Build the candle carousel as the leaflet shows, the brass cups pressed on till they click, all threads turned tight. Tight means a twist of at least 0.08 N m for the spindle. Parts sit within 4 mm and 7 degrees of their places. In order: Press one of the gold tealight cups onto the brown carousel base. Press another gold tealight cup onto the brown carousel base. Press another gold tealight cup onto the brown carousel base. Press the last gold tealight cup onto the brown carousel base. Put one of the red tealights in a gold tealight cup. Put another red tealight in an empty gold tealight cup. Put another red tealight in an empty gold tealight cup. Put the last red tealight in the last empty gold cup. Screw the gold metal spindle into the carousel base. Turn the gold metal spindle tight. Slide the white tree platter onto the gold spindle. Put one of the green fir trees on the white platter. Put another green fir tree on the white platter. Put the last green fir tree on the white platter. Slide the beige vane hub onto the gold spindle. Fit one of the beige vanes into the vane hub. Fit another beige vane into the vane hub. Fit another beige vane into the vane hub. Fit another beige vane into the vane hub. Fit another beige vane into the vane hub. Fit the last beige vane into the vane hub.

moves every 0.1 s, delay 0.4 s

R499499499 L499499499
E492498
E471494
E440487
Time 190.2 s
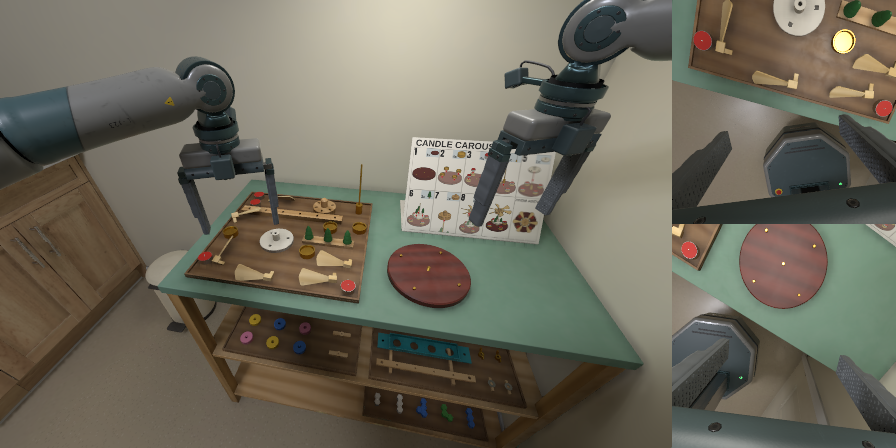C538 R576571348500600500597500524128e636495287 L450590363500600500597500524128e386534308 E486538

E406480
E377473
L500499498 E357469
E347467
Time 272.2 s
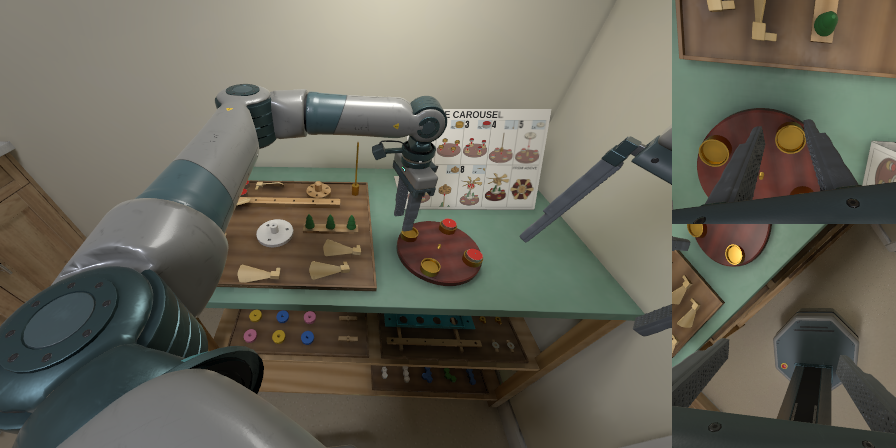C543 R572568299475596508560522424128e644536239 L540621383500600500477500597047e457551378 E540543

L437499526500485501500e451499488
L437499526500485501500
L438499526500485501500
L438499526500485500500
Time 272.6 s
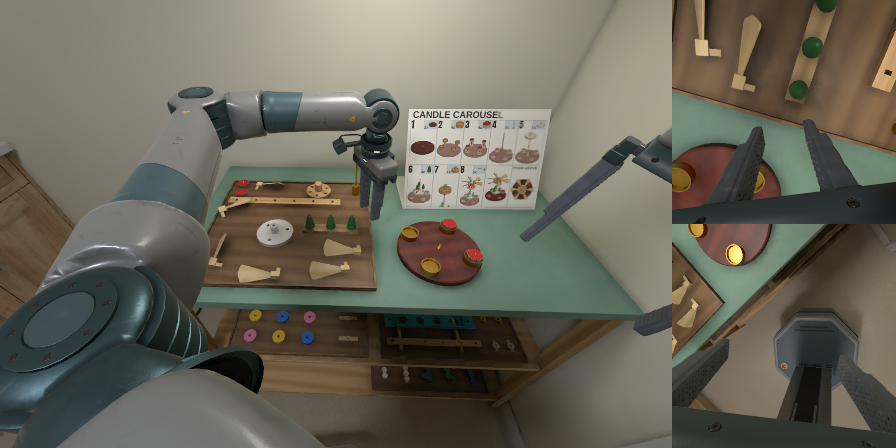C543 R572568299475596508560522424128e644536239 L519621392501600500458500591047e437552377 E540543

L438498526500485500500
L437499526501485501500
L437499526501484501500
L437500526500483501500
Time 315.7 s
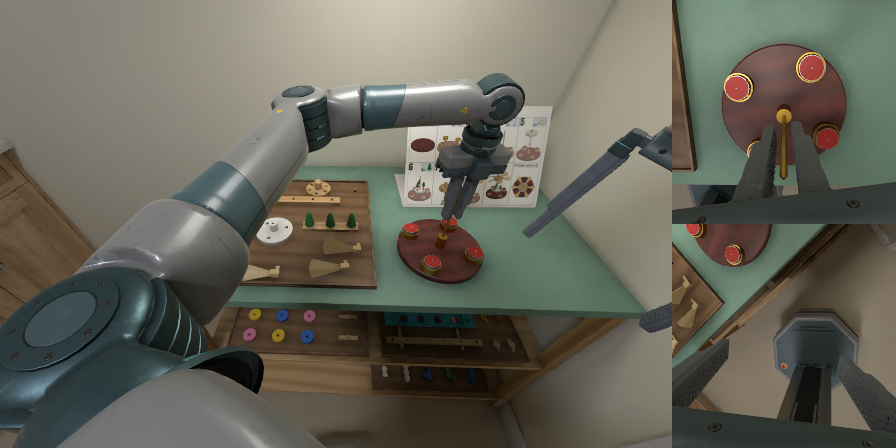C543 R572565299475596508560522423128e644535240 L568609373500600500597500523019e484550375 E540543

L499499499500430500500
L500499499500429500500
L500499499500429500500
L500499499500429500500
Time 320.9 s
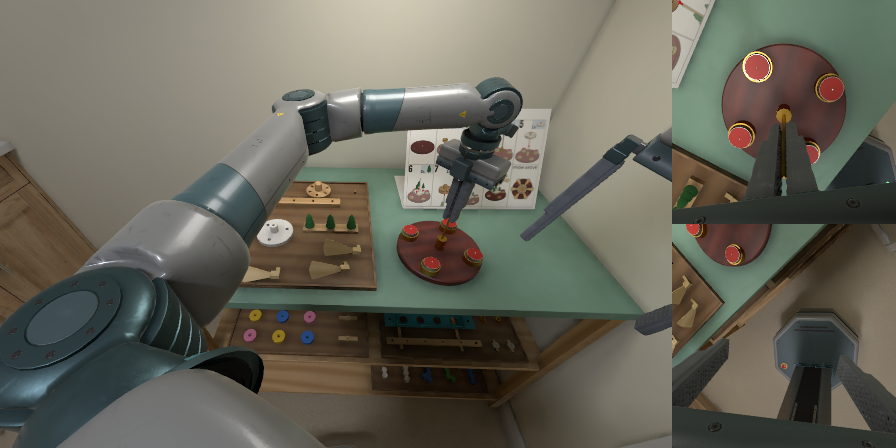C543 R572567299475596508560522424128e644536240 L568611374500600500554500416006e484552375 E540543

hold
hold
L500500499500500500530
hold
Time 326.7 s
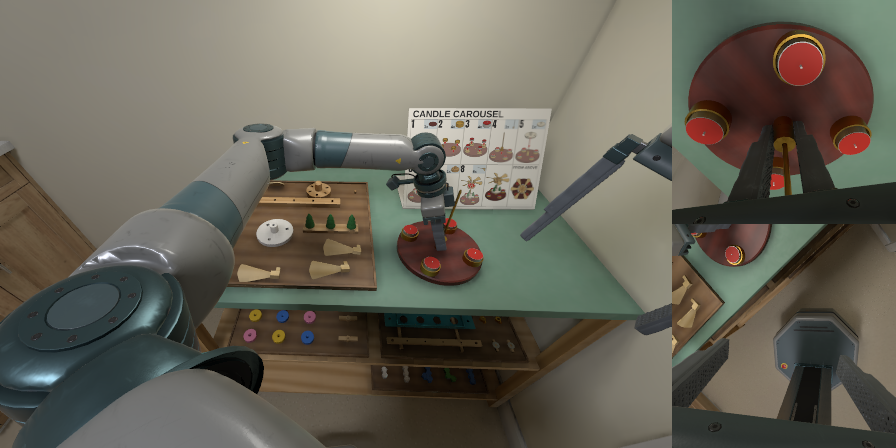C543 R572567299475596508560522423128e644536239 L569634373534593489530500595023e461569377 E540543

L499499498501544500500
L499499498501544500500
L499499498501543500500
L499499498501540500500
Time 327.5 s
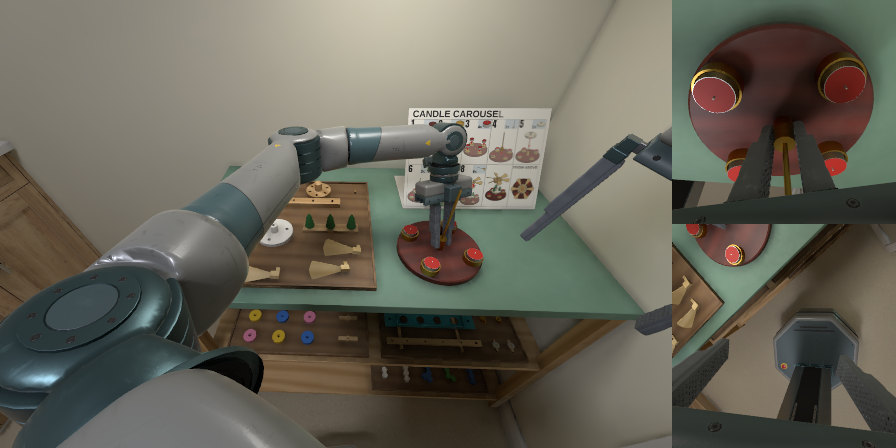C543 R572567299475596508560522423128e644536239 L568634373509593465597500525024e480569375 E540543

hold
hold
hold
hold
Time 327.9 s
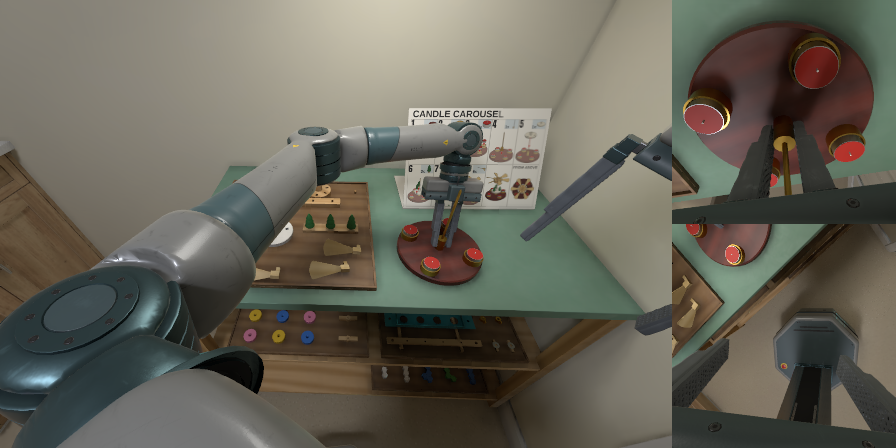C543 R572567299475596508560522424128e644536240 L568634372496593464600500490024e489568372 E540543

L500499500501501499512
hold
hold
hold
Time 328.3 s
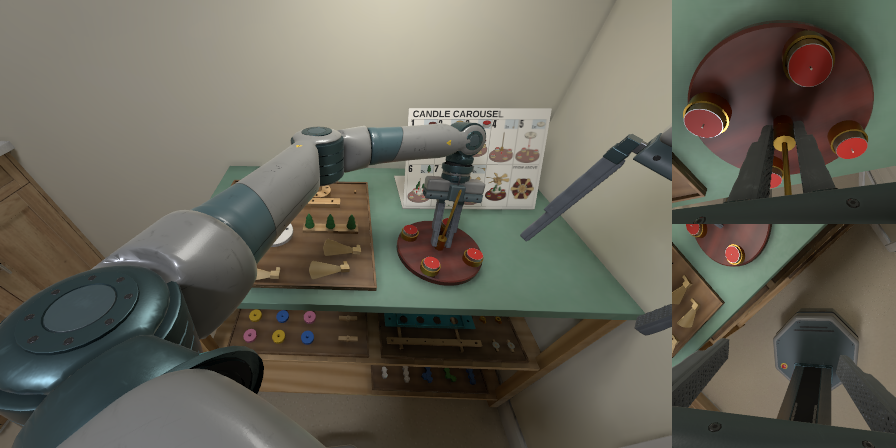C543 R572567299475596508560522424128e644536239 L568634372495593464599500486024e490568372 E540543

L499494501
L500485504
L501472509
L502459513
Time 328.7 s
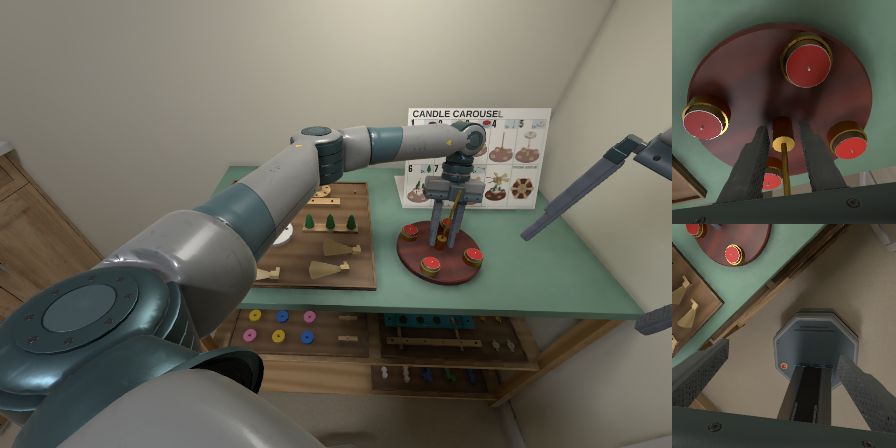C543 R572567299475596508560522423128e644536239 L568634373495594465599500485036e490568372 E540543

L500449517
Re500503501 L496443520e512466498
L483451519500499500524e495472503
L463468515500497501500e468483509
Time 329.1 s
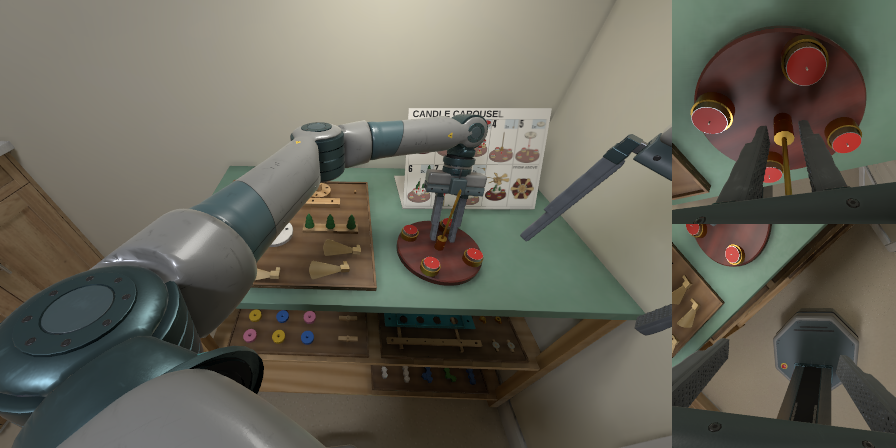C543 R572567299475596508560522423128e644536239 L569629375495594465599500485036e490566372 E540543

L445488510500495501500
L435499506500495500500
L432504504500495500500
L431505503500494500500
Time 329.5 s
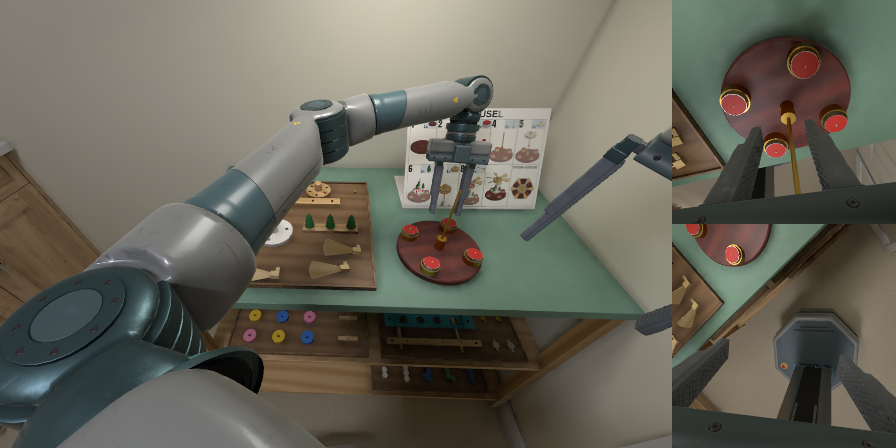C543 R572567299475596508560522424128e644536240 L567613381495594465599500485050e491556372 E540543

L432505502500493500500
L432504502500493500500
L432504502500493501500
L431504502500493501500
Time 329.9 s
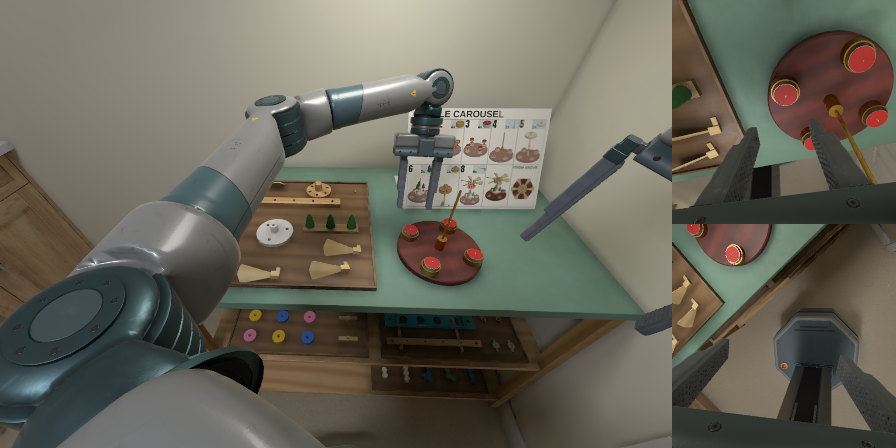C543 R572567299475596508560522424128e644536239 L546611384497594465600500492060e471555377 E540543

L432504502500494501500e439500490
L432503503500494500500e438500486
L433504503499494500500e442498484
L433505503499493500500
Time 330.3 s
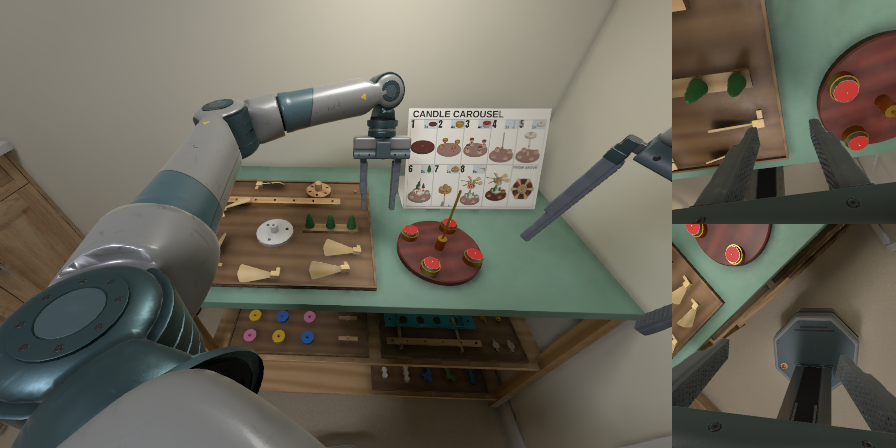C543 R572567299475596508560522424128e644536239 L523613385500594466600500500060e446557378 E540543

L433507502500493501500
L433508502500493501500
L433509502500494501500
L434511503500494500500
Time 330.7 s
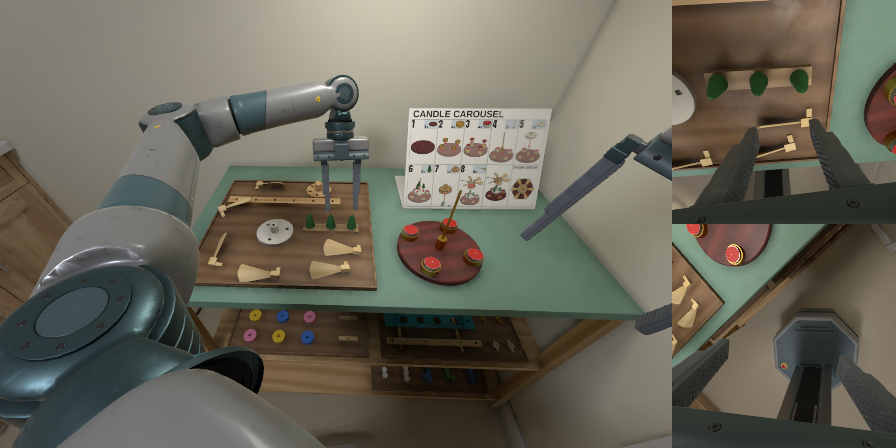C543 R572567299475596508560522424128e644536239 L503614386503594466600499506060e424557373 E540543

L437513502500495500500
L443514502500496500500
L453512501500496501500
L465510501500497501500
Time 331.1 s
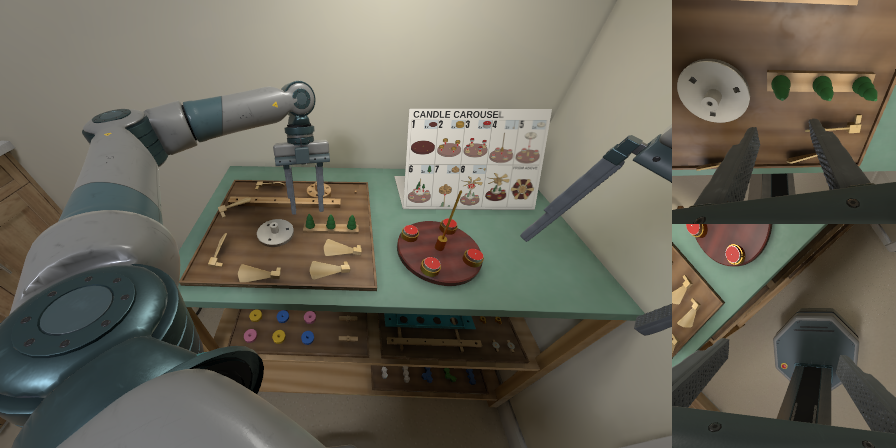C543 R572567299475596508560522424128e645537239 L478618387505594466599500515060e405557365 E540543

L478506500
hold
L496500499
hold
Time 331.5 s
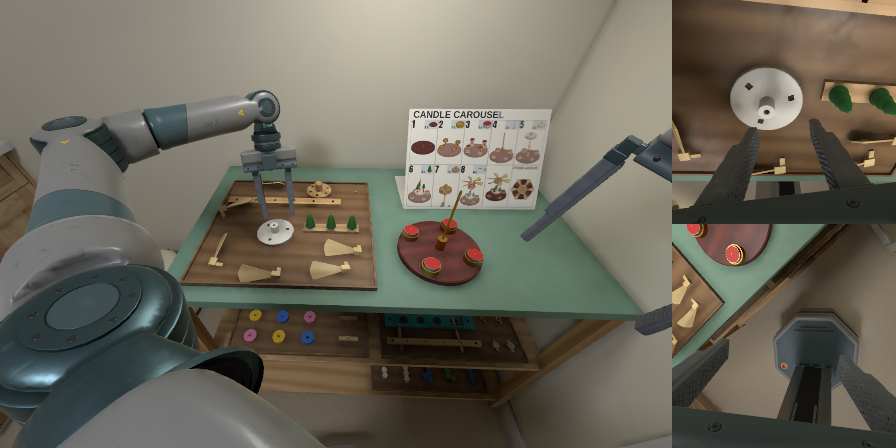C543 R572567299475596508560522424128e645537239 L460623388507594467598500520060e391557356 E540543

hold
hold
L501506498500500500479
L501514498
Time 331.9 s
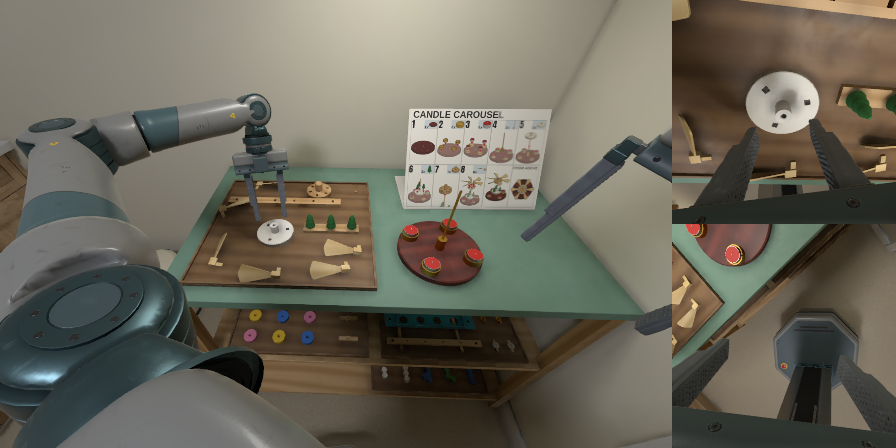C543 R572567299475596508560522423128e645537239 L455624389507594467598500521060e388557353 E540543

L501523498
L501527498
L501525498
L501519498
L500511499
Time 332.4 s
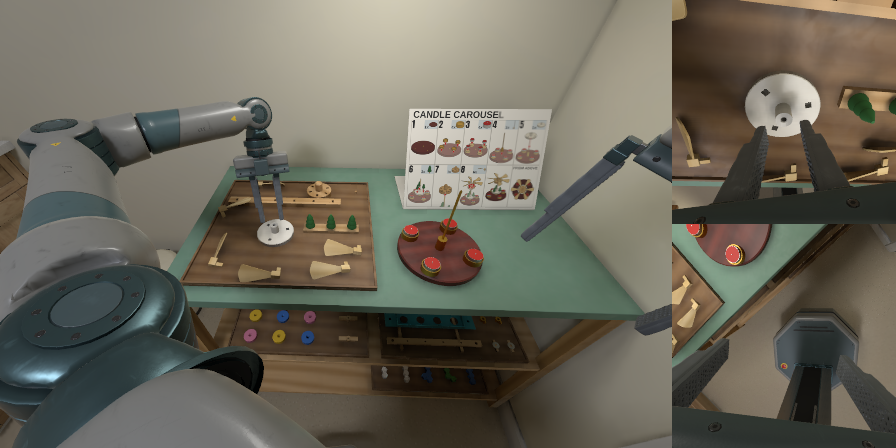C543 R572567299475596508560522423128e645537240 L456627389507594466598500521039e388557353 E540543

hold
hold
hold
L500499498500500500461
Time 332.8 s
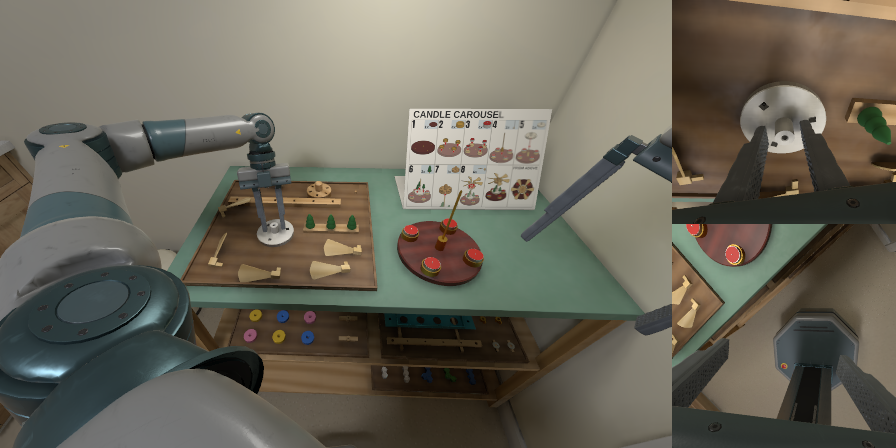C543 R572567299475596508560522423128e645537239 L456635388507594466598500521039e389559354 E540543

hold
hold
hold
L500497499
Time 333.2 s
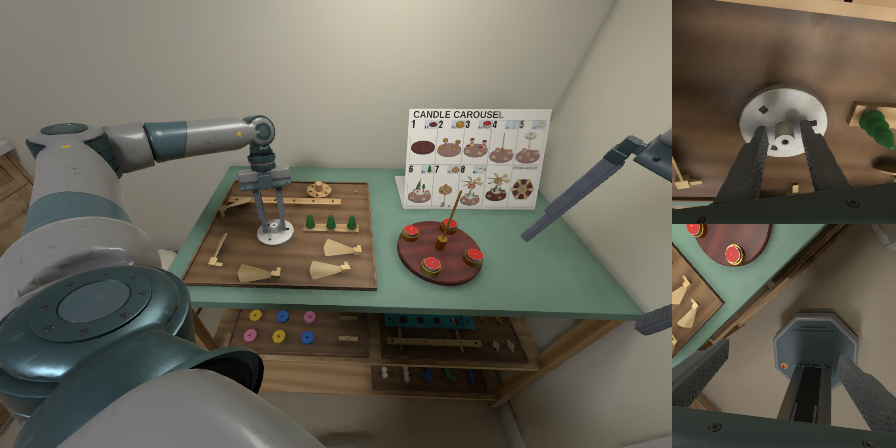C543 R572567299475596508560522424128e645537239 L456636388507594466598500521036e389559354 E540543

L501488499
L502477498
L508461492
L514450485
L519442479
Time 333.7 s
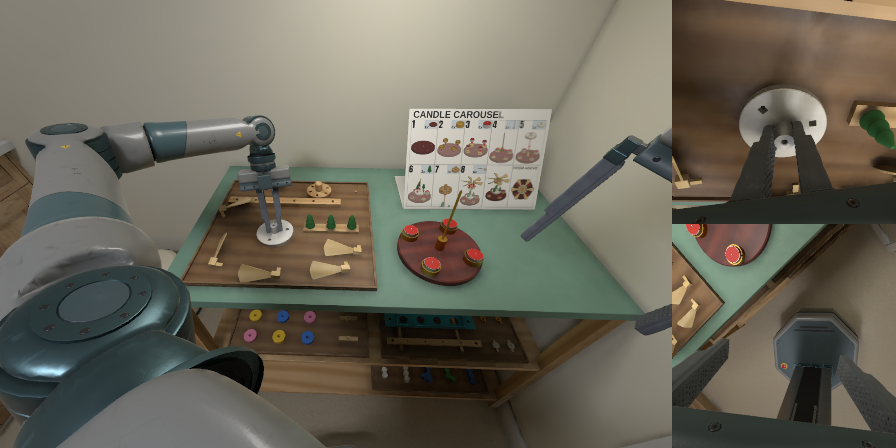C543 R572567299475596508560522423128e645537239 L456636388507594466598500521021e389559354 E540543

L522439476500500500500
L523438475
Re500502501 L524438475e512489510
L526440475
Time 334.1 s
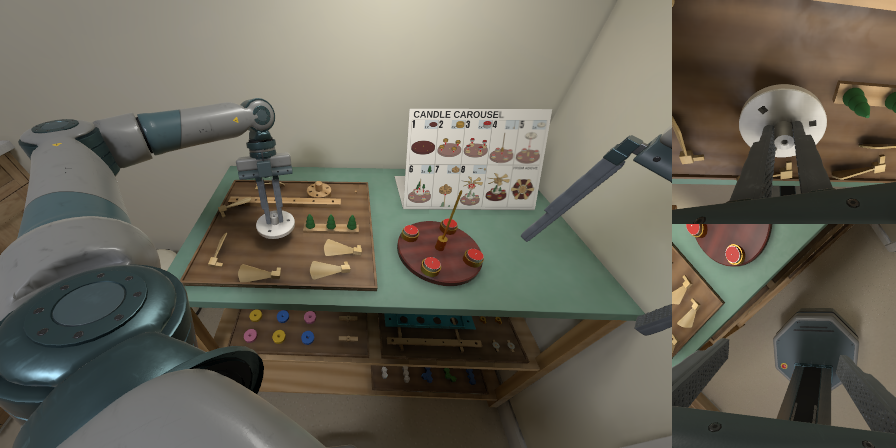C543 R572567299475596508560522423128e645537239 L458626387507594467598500521021e389557353 E540543

L530442476
L536447476
L542451477
L549458477
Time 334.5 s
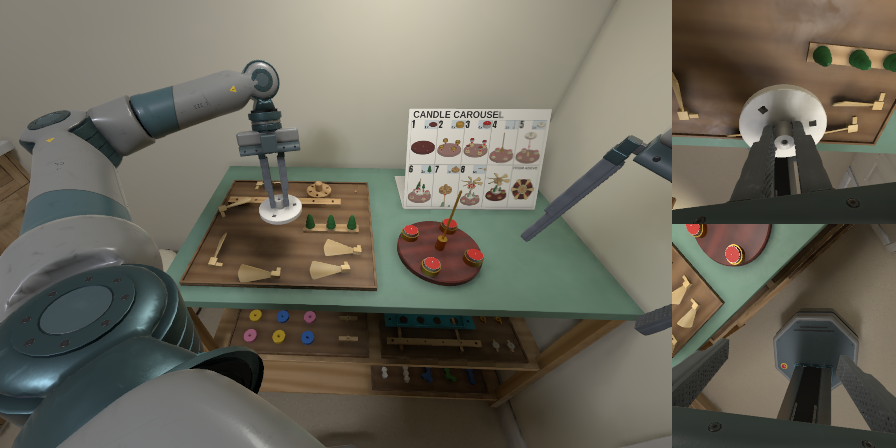C543 R572567299475596508560522423128e645537240 L466603378507594467598500522021e390554355 E540543

L555464479e548485526
L560474481e554485526
L564481483e556485524
L566489485
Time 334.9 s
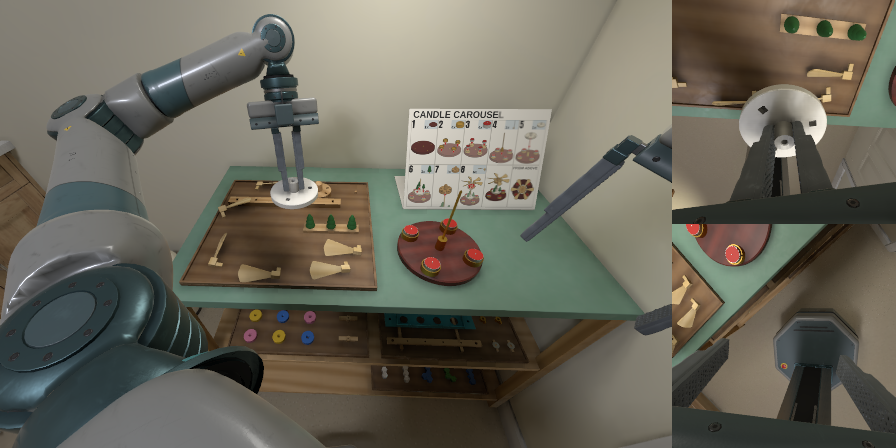C543 R572567299475596508560522423128e645537240 L479586371507594467598500522021e398551361 E540543

L568493487
L568497489
L568499491
L568500493
